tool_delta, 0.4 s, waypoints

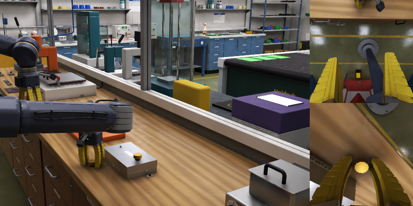R -270 673 1455, 1 100 0, -92 0 39, 51. L -475 404 1345, 0 100 0, 61 0 -79, 110. Camera 682, 0 26 97, 100 -1 0

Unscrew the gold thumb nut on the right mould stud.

R499498446500500561499 L500500500500500500501
